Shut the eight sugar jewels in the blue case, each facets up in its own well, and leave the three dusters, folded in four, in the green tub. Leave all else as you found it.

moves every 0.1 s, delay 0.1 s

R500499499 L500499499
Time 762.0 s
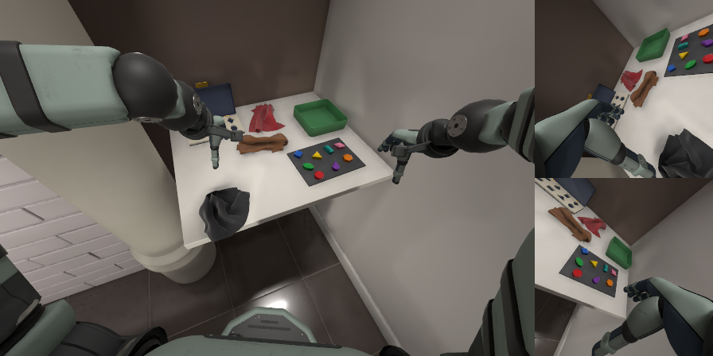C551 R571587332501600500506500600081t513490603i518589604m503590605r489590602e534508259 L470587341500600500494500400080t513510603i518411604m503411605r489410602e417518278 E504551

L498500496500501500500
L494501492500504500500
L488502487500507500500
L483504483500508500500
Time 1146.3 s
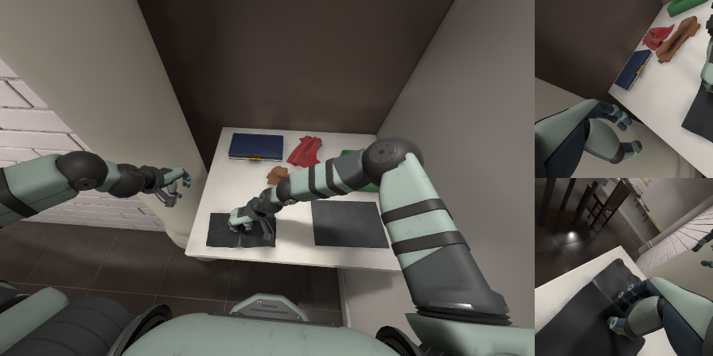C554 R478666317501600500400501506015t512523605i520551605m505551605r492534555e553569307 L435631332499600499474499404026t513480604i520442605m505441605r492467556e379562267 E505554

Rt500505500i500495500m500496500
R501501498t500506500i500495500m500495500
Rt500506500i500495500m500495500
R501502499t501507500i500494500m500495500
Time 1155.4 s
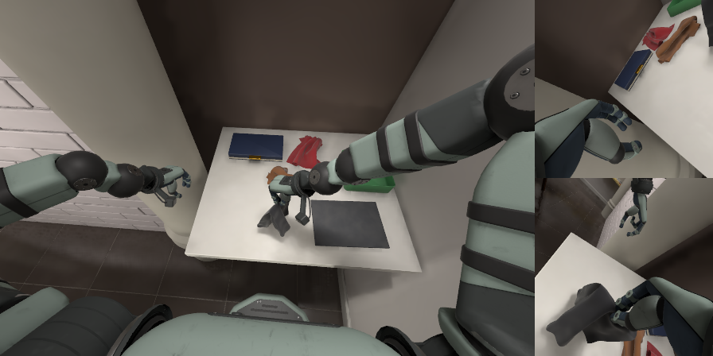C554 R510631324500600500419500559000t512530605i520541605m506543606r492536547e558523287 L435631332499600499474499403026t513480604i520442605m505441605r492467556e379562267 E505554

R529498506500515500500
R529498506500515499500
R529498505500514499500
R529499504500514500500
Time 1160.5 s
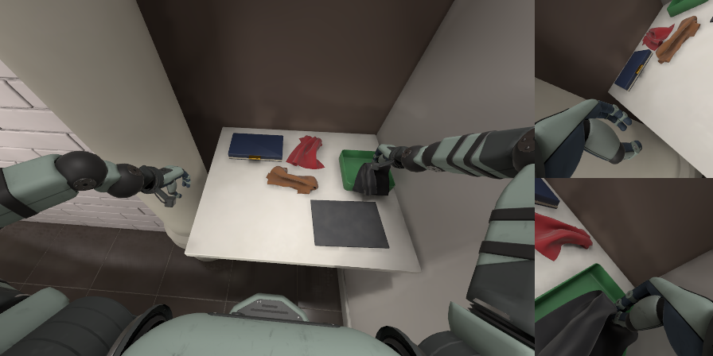C554 R597642369501599513509487599000t509531605i520539605m506544606r492536547e589546291 L435631332499600499474499403026t513480604i520442605m505441605r492467556e378562267 E505554

R500503503501500500500
R500503503
R501502504501500500500
R501502504
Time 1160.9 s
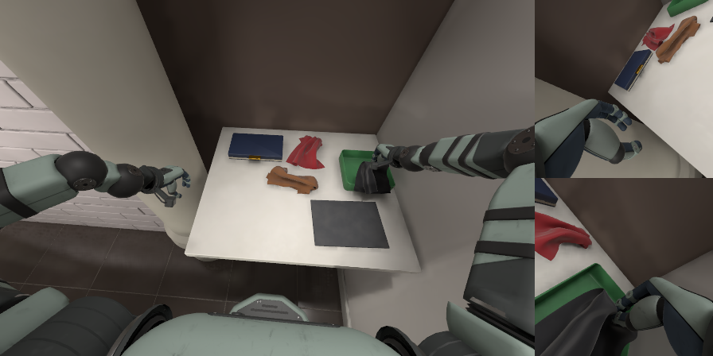C554 R597644371502599513509487599000t509531605i519539605m506544606r492536547e589548292 L435631332499600499474499403026t513480604i520442605m505441605r492467556e378562267 E505554

R500502503501500500500
R500502504
R500502504501500500500
R501503503
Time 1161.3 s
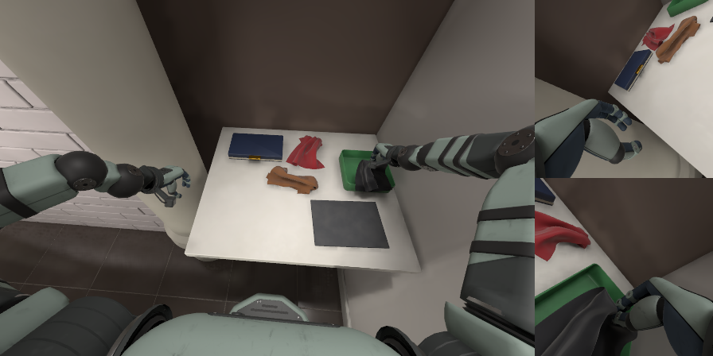C554 R597645373502599514509486599000t509531605i519539605m506544606r492536547e588550293 L435631332499600499474499403026t513480604i520442605m505441605r492467556e378562267 E505554

R501502503501500500500
R501502503
R501502503501501500500
R501503504
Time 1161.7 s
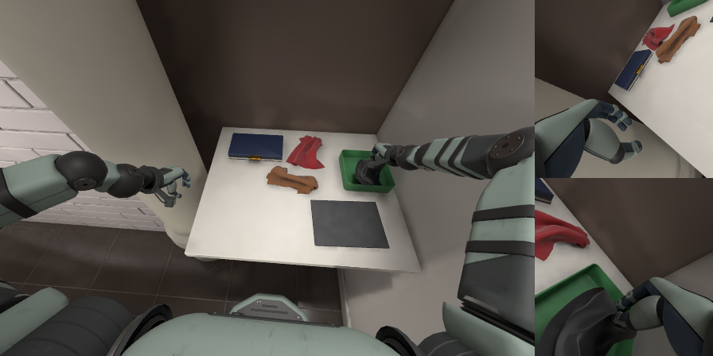C554 R598646375502599515509485598000t509531605i519539605m506544606r492536547e588552294 L435631332499600499474499403026t513480604i520442605m505441605r492467556e378562267 E505554

R501502504501500500500
R500502503
R500503503501500500500
R501503503
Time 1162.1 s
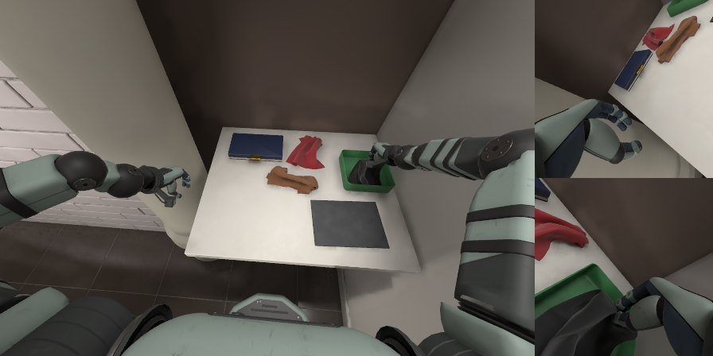C554 R598648377502599516509484598000t510531605i519539605m506544606r492536547e588555295 L435631332499600499474499403026t513480604i520442605m505441605r492467556e378562266 E505554

R501502503501500500500
R501503503501500500500
R501503503
R500503503501500500500
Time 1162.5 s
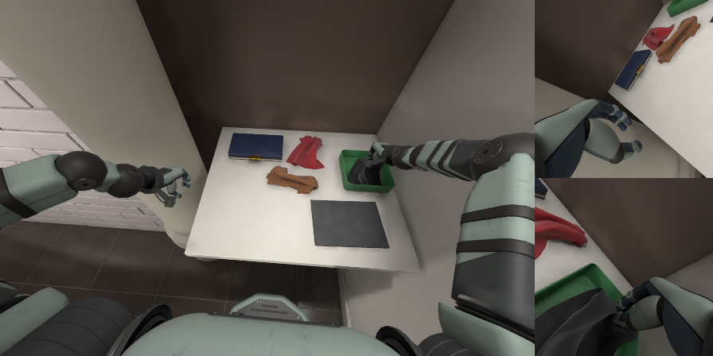C554 R598649379502598517509483598000t509531605i519539605m506544606r492536547e587557296 L435631332499600499474499403026t513480604i520442605m505441605r492467556e378562266 E505554

R500503503
R501503502501500500500
R501503502501500500500
R501503503
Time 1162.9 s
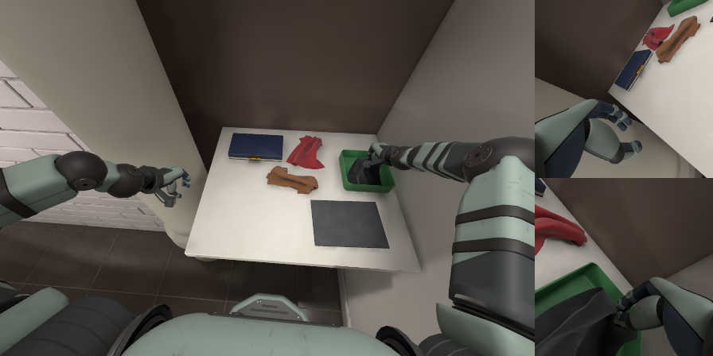C554 R598651381502598518509481598000t509531605i519539605m506544606r492536547e587560297 L435631332499600499474499403026t513480604i520442605m505441605r492467556e378562266 E505554

R500503503501500500500
R500503503502500500500
R500504502
R501503503
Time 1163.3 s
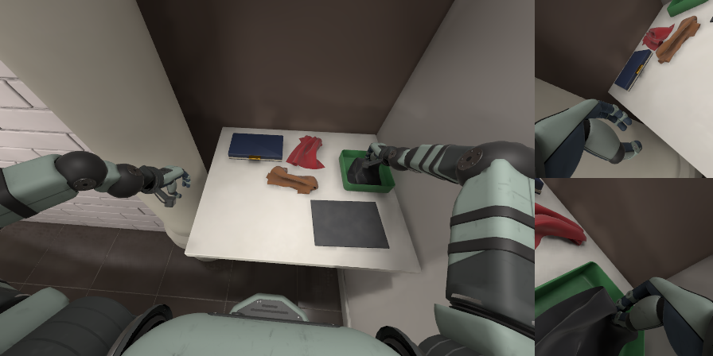C554 R598653382502598520509480598000t509531605i519539605m506544606r492536547e587563297 L435631332499600499474499403026t513480604i520442605m505441605r492467556e378562266 E505554

R501503503
hold
hold
hold
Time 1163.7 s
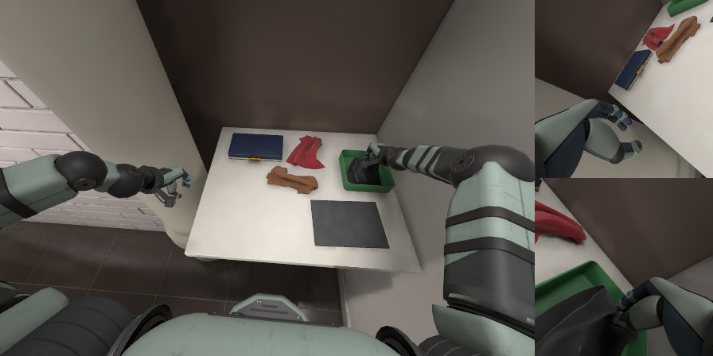C554 R598654384502598520509480597000t509531605i519539605m506544606r492536547e586565298 L435631332499600499474499403026t513480604i520442605m505441605r492467556e378562266 E505554

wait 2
R500501499501500499500
R500503499
R500505499502500500500
R500505500
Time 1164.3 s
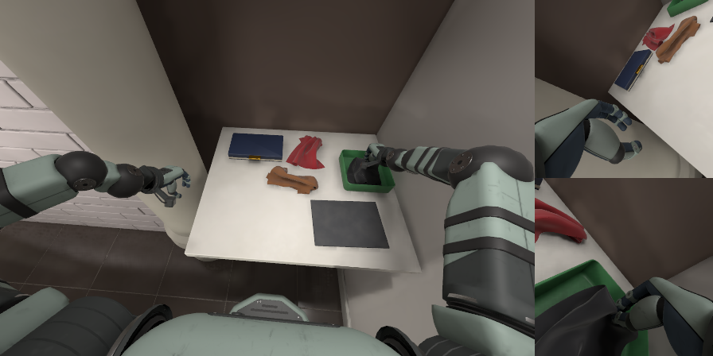C554 R598655384503598521509478597000t509531605i519539605m506544606r492536547e586566298 L435631332499600499474499403026t513480604i520442605m505441605r492467556e378562266 E505554

R501505500502500500500
R500504500
R500505499501500500500
R500504499501500500500
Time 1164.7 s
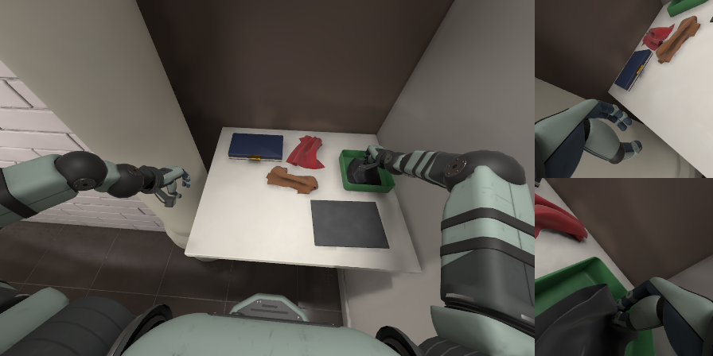C554 R599658384503597524509476597000t509531605i519539605m506544606r492536547e586569298 L435631332499600499474499403026t513480604i520442605m505441605r492467556e378562266 E505554

R500504498501500500500
R500505498501500500500
R500505498501500500500
R500505499
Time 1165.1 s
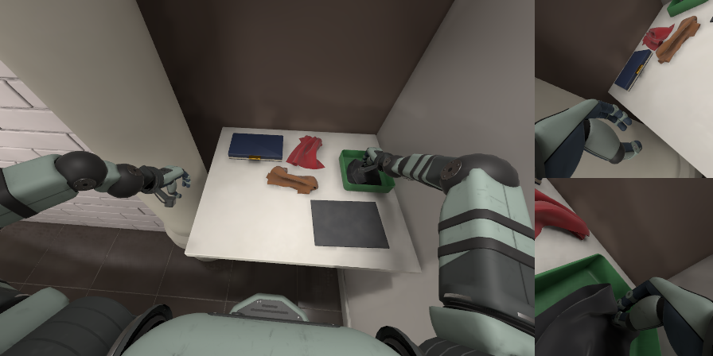C554 R599660384503597525509475596000t509531605i519539605m506544606r492536547e586571299 L435631332499600499474499403026t513480604i520442605m505441605r492467556e378562266 E505554

R501504499501500500500
hold
hold
hold
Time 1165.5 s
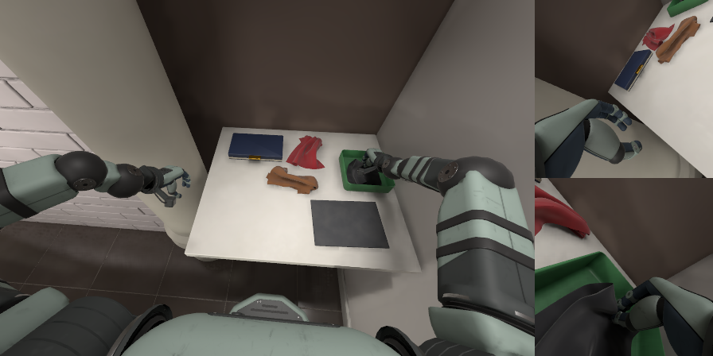C554 R599661385503597526509474596000t509531605i519539605m506544606r492536547e586573299 L435631332499600499474499403026t513480604i520442605m505441605r492467556e378562267 E505554

hold
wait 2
R499499499
R498499499
hold
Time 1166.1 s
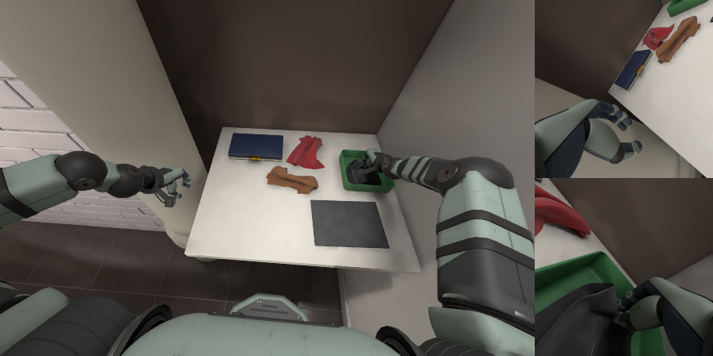C554 R599662384503597526509474596000t509531605i519539605m506544606r492536547e586573299 L435631332499600499474499403026t513480604i520442605m505441605r492467556e378562267 E505554

hold
hold
Rt506530486i497490495m498487492r500500501
Rt504513494i500504500m499498496r500499504
Rt504497499i502513501m499509499r500500506
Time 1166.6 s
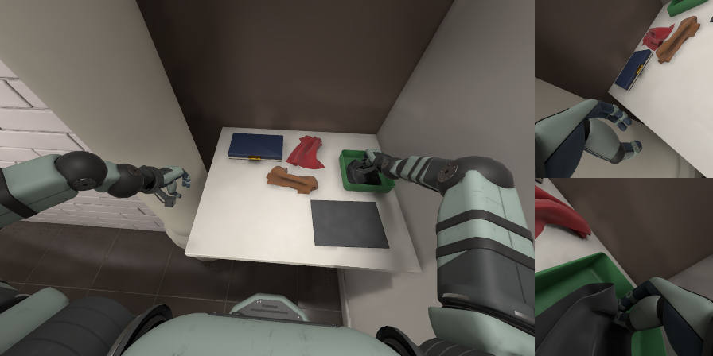C554 R598662384503597526509474596000t509531605i517540605m506544606r492536548e586573299 L435631332499600499474499403026t513480604i520442605m505441605r492467556e378562266 E505554

Rt504491500i503514501m500511500r500498507
Rt503489501i501513500m500511501
Ri500506499m500505500
Rt500498500i500501500m500501500
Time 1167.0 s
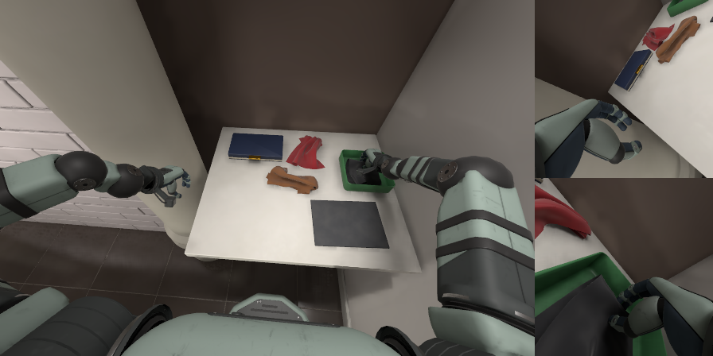C554 R598662384503597526509474596020t513524605i520556605m505556605r492534555e586573299 L435631332499600499474499403026t513480604i520442605m505441605r492467556e378562266 E505554

Rm500499500
hold
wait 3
R501499501
R501498504
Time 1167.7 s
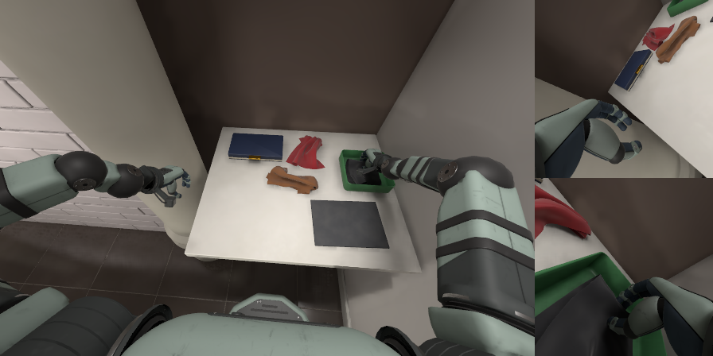C554 R598662384503597526509474596020t513523604i520555606m505556605r492534555e586573299 L435631332499600499474499403026t513480604i520442605m505441605r492467556e378562266 E505554

R500498505
R500497504
R501498504
R501497503
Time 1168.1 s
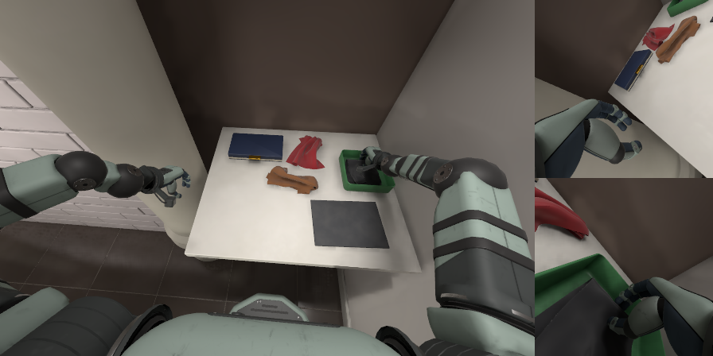C554 R598661387502597526509474596020t513523604i520555606m505556605r492534555e585574299 L435631332499600499474499403026t513480604i520442605m505441605r492467556e378562266 E505554

R501495501
R501493501
R501494501
R500494501
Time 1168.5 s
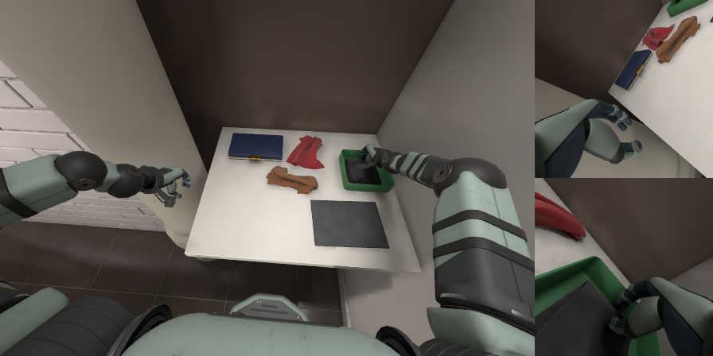C554 R599659388503597526509474596020t513523604i520555606m505556605r492534555e585574299 L435631332499600499474499403026t513480604i520442605m505441605r492467556e378562266 E505554

R500494501
R500494501
R500493500
R500493499499500500500
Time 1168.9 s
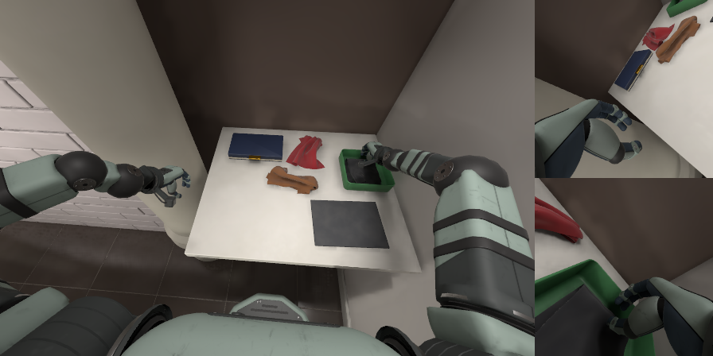C554 R599657389503597526509474596020t513523604i520555606m505556605r492534555e585573299 L435631332499600499474499403026t513480604i520442605m505441605r492467556e378562266 E505554

R500494498
R500494498499500500500
R500494498499500500500
R500494497498500500500
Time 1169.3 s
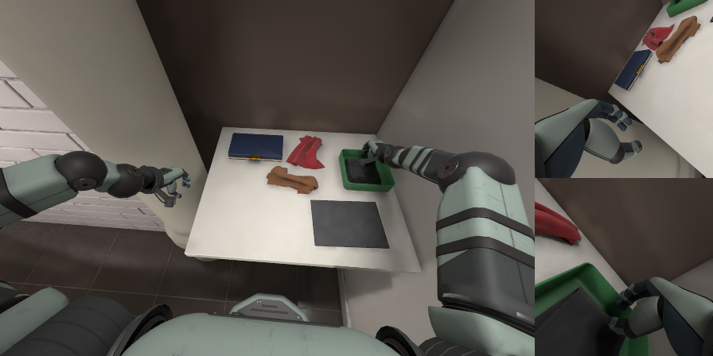C554 R599654389503597524509476597020t513523604i520555606m505556605r492534555e585570299 L435631332499600499474499403026t513480604i520442605m505441605r492467556e378562266 E505554

R500494497
R500493498499500501500
R500493498499500501500
R500494498499500500500
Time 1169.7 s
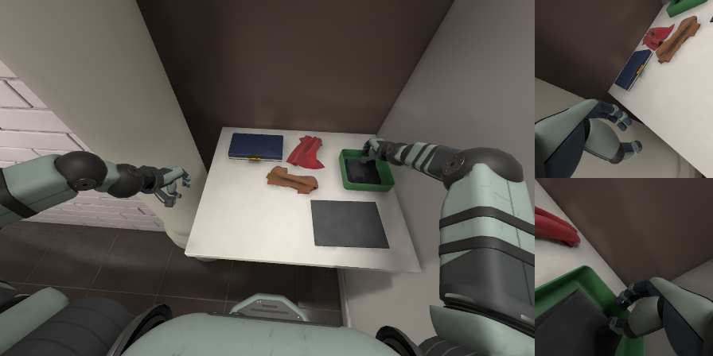C554 R599652388502598522509478597020t513523604i520555606m505556605r492534555e585568299 L435631332499600499474499403026t513480604i520442605m505441605r492467556e378562266 E505554

R500495498499500500500
hold
hold
R500499498 L501499499i500499500
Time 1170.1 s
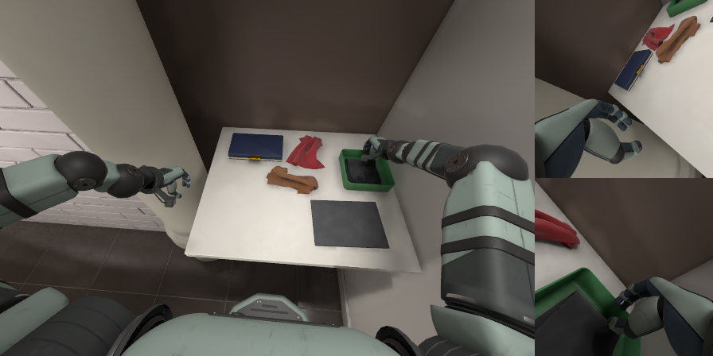C554 R599651388502598521509479597020t513523604i520555606m505556605r492534555e585566299 L435631332499600499474499403026t513480604i520442605m505441605r492467556e378562266 E505554

R498496497499500500500t500496500i500504500m500504500 L504500502
R495493495 L508500505
R491490493498500500500 L513501508500501500500
R488487492497500500500 L517501511
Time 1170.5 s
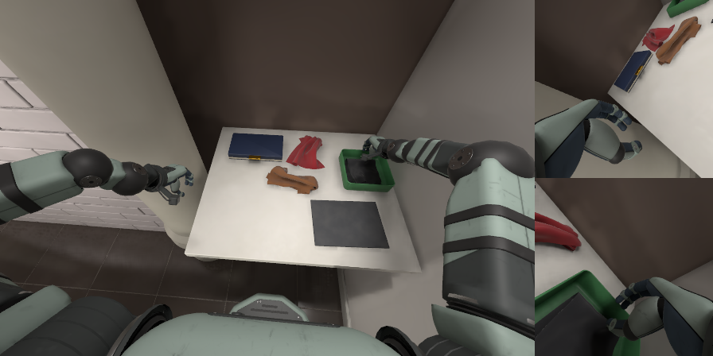C554 R597649387502598520509480598027t513520604i520559606m505559605r492534555e584564299 L437631334499600499474499404027t513480604i520441605m505441605r492467556e380560269 E505554

R483485490497500500500 L521502515500502500500
R479486488496500500500e496480497 L525502518
R476489488496500500500e493482498 L527502519500502499500
R474491487497500501500 L528502519501502499500
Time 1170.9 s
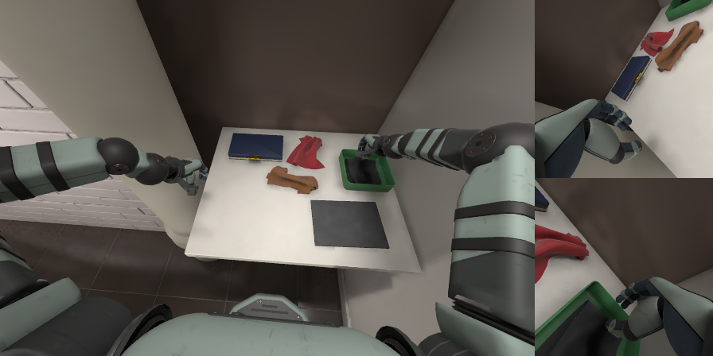C554 R589643383502599514509485599028t513519604i520559606m505559605r492534555e583554297 L447633341499600499471499404027t513480604i520441605m505441605r492467556e388554281 E505554

R472494488497500501500 L526503518501502500500
R470497488497500500500 L526502518500502500500
R469498488498500500500 L527502519500502500500
R470498488498500500500 L527502519501502500500
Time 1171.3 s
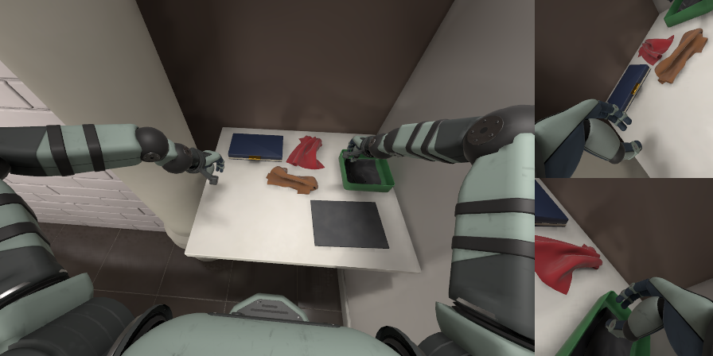C554 R576642377501599510509490599028t513519604i520559606m505559605r492534555e577547297 L459634350500600499468499405027t513480604i520441605m505441605r492467556e399551292 E505554

R470498489498500500500 L525503518501502500500
R470499488497500500500 L523505517500503500500
R472499488497500500500 L522507516500503499500
R474501489498500501500 L520508514501502499500e520510514
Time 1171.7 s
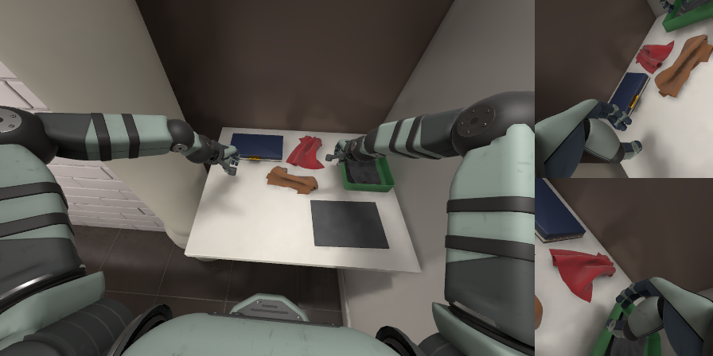C554 R563641373501600507510493599028t513519604i520559606m505559605r492534555e570543297 L470637359500600499464499407027t513480604i520441605m505441605r492467556e410551301 E505554

R477503490498500501500 L519510513501502500500e519512513
R481505490497500500500 L517511513501503500500e519514513
R484506491 L517511513500503500500
R485508491498499500500 L517511513500503500500
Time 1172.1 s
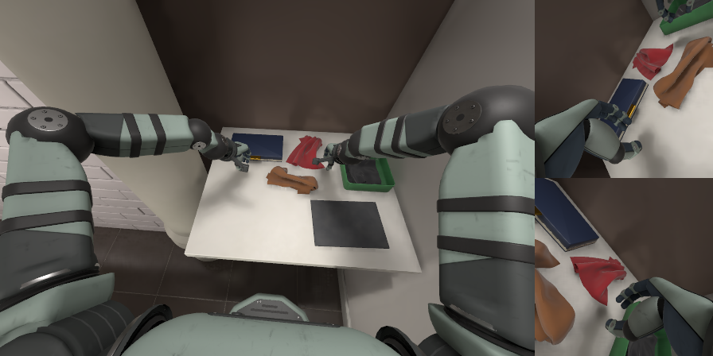C554 R553643369501600503510497599028t513519604i520559606m505559605r492534555e565542298 L478642365500600500461500408027t513480604i520441605m505441605r492467556e418555306 E505554

R488508492498499500500 L515510511
R490506493498500500500 L512508508501502500500
R493504494 L508505506
R495503495 L505504504500501500500
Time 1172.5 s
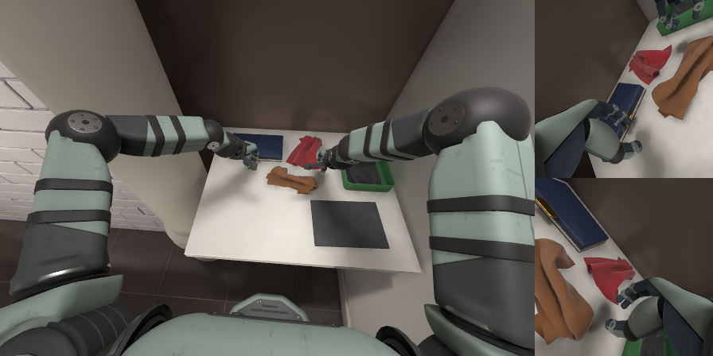C554 R548646366501600500509499600028t513519604i520559606m505559605r492534555e561543299 L484646370500600500458500409027t513480604i520441605m505441605r492467556e426559310 E505554

R497501497 L503502501
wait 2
L500499499
Rt500502500i500497500m500498500
R497500501500499501500t500505500i500494500m500495500 L499499499500502500500
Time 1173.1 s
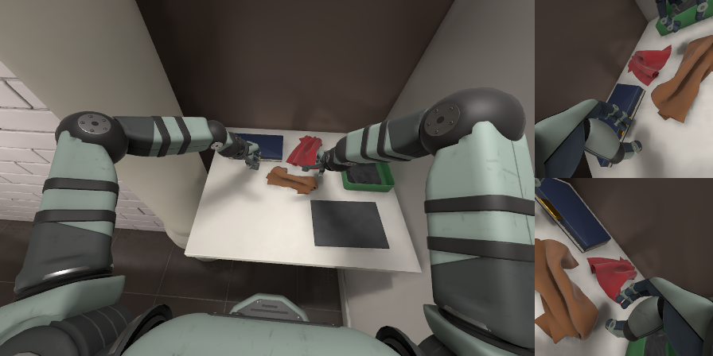C554 R547647365501600500509499600028t513519604i520559606m505559605r492534555e561543299 L485647371500600499457499410027t513480604i520441605m505441605r492467556e428560311 E505554

R493500503500498501500m500495500 L498499498500504500500
R488500504500497500500t500501500i500498500m500499500 L497499498501505500500
R483501506500496500500t500506499i499496499m500497499r500500499 L496499498501507500500
R478502507500495500500t500501500i500499500m500499500r500500501 L495499497500509500500
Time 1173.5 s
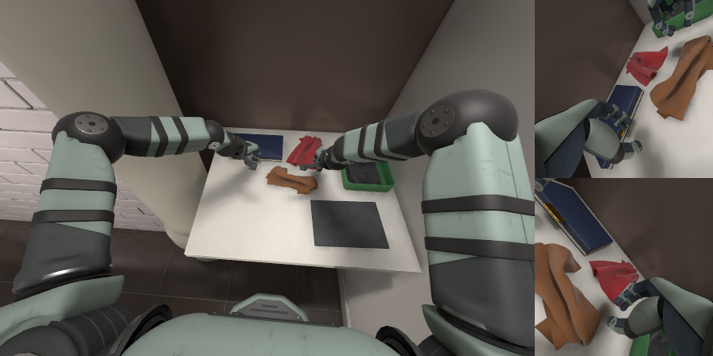C554 R544647366500600500506500600019t513523604i520554606m505555605r492534555e559544300 L485647371500600500453500412027t513480604i520441605m505441605r492467556e426560311 E505554

R475502509500493500500t500501500i500499500m500499500r500500501 L494499497500511500500
R474502510500493500500i500501500 L494499497500511500500
R475503509500493500500 L494499497500511500500
R477503509500494500500i500501500r500500499 L495499497500512500500
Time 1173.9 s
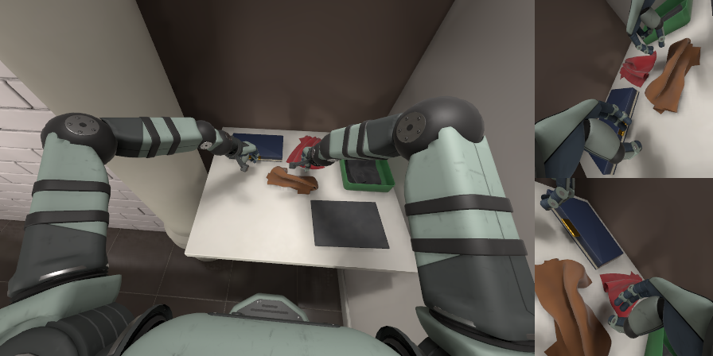C554 R534649371500600500497500600016t513525604i520553605m505554605r492534556e554548302 L482647370500600500440500420027t513480604i520441605m505441605r492467556e423560309 E505554

R480504507500495500500 L495499497500511500500
R482506506500495500500 L495499498500510500500
R484508505500496500500 L496499498500508500500
R487509504500497500500 L497499498500506500500
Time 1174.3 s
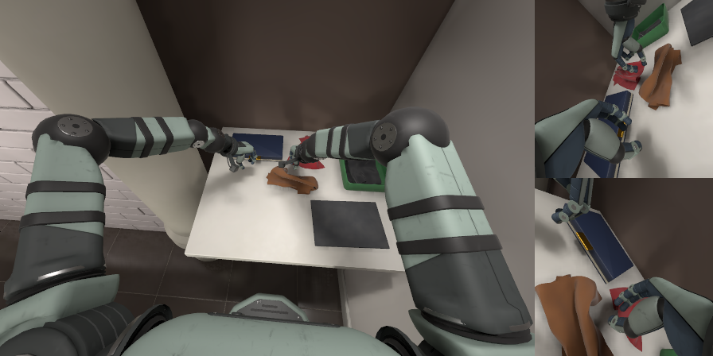C554 R524651375500600499488501599016t513525604i520553605m505554605r492534555e548553303 L480647369500600500427500431027t513480604i520441605m505441605r492467556e421560309 E505554

R490510504501498500500 L499499498500504500500
R492510502500498500500 L500499498500502500500
R494507501500498501500
R496505501
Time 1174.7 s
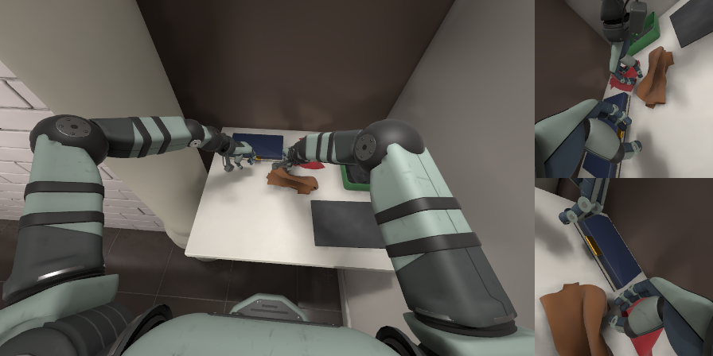C554 R519656377501600499485501599016t513525604i520553605m505554605r492534555e545559304 L479647369500600500423500436027t513480604i520441605m505441605r492467556e421560308 E505554

R498503500
R499502499
hold
hold
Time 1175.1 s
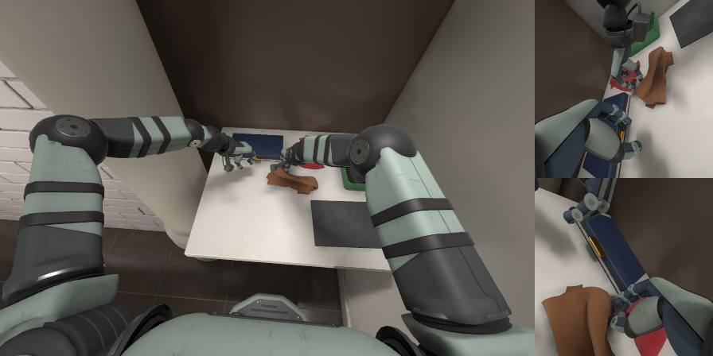C554 R517658377500600499484501599016t513525604i520553605m505554605r492534555e544561305 L479647369500600500423500436027t513480604i520441605m505441605r492467556e420560308 E505554

hold
hold
hold
R502498499
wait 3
R501503498
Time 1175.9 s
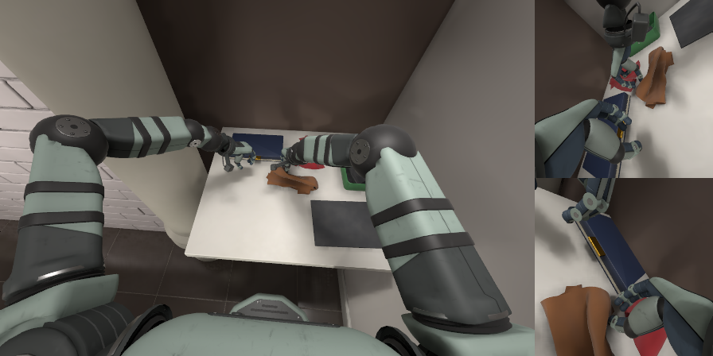C554 R518657377500600499484501599016t513525604i520553605m505554605r492534555e544561305 L479647369500600499423500436027t513480604i520441605m505441605r492467556e420560308 E505554

R500506498
R500507498
R501508498
R501508498
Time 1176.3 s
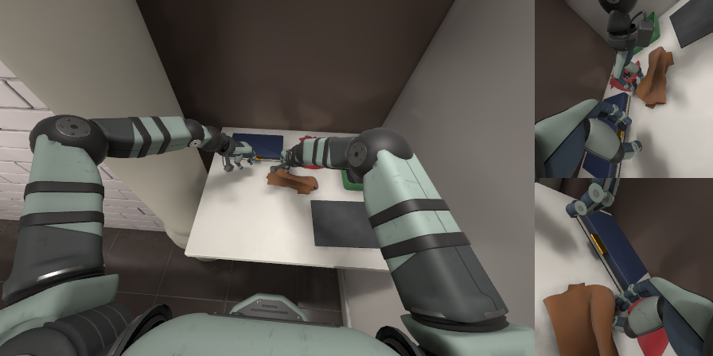C554 R518660377500600499484501599016t513525604i520553605m505554605r492534555e544563305 L479647369500600499423500436027t513480604i520441605m505441605r492467556e420560308 E505554

R501507498
R501507499
R501507499
hold
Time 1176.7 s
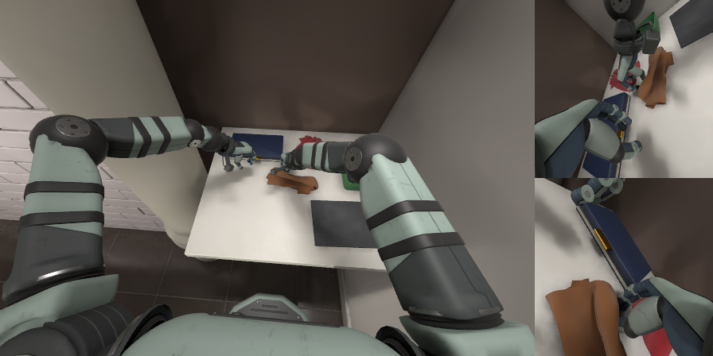C554 R518664377500600499484501599016t513525604i520553605m505554605r492534555e544566305 L479647369500600500423500436027t513480604i520441605m505441605r492467556e420560308 E505554

hold
hold
hold
R500500499
R501501499
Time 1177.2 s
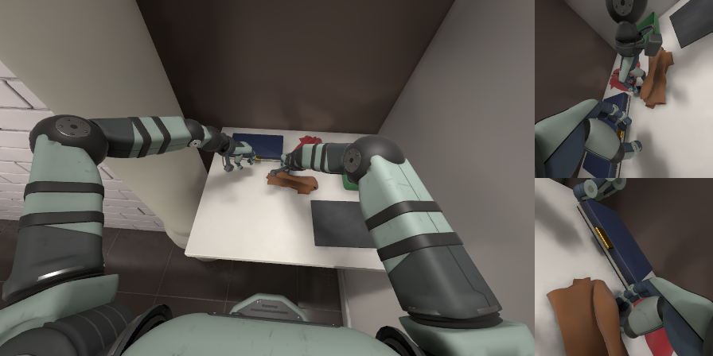C554 R518665377500600499484501599016t513525604i520553605m505554605r492534555e544567305 L479647369500600500423500436027t513480604i520441605m505441605r492467556e420560308 E505554

R501502498
hold
R501502498
hold
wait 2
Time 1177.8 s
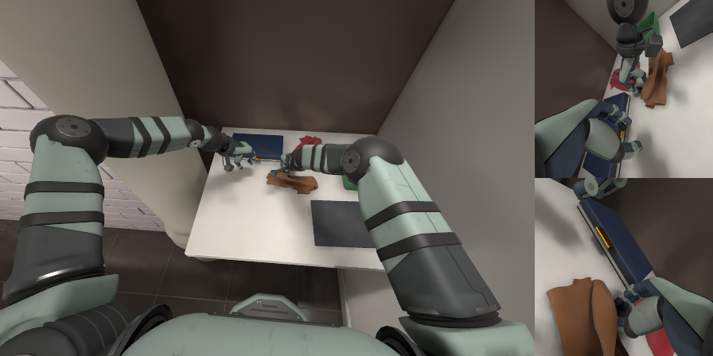C554 R518665378500600500484500599016t513525604i520553605m505554605r492534555e544568306 L479647369500600500423500436027t513480604i520441605m505441605r492467556e421560309 E505554

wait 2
Ri500501500
Rt500503500i500497500m500497500
Rt500504500i500495500m500495500
Rt500504500
Rt500504500i500495500m500495500
Rt500504500i500495500m500495500
Rt500504500i500495500m500495500
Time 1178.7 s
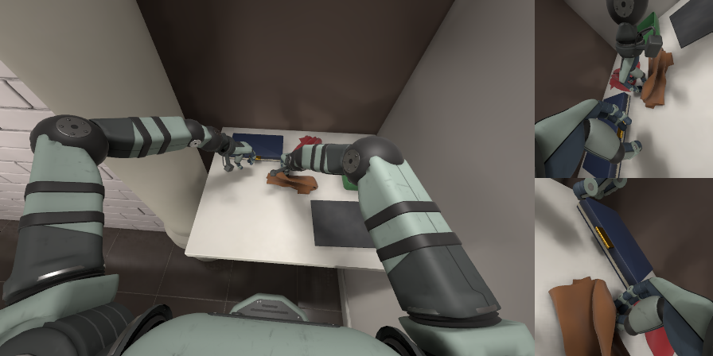C554 R518665378500600500484500599007t513529604i520548605m505548605r492534555e544568306 L479647369500600500423500436027t513480604i520441605m505441605r492467556e421560309 E505554

Rt500504500i500495500m500495500
Rt500504500i500495499m500495500
Rt500505500i500495499m500495500
Rt500502499i500497499m500498499
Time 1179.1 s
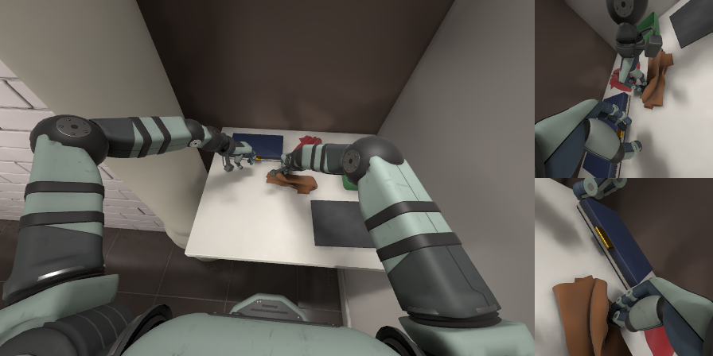C554 R518665378500600500484500599000t513531605i520543606m505543606r492534555e544568306 L479647369500600500423500436027t513480604i520441605m505441605r492467556e421560309 E505554

R501502497t501515494i497493497m499493496r500500499
Rt503527487i495487494m498487492r500500498
Rt504535482i494483492m498483490r500500497
Rm498484490
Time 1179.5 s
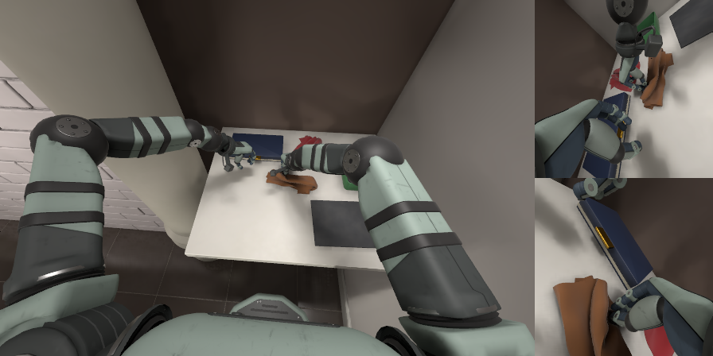C554 R518665378500600500484500599000t513531605i520542605m506542605r492534554e544568306 L479647369500600500423500436027t513480604i520441605m505441605r492467556e421560309 E505554

R501502498r500500498
Rr500500498
Rm498484490r500500498
Rr500500498
Rr500500498
Rr500501498
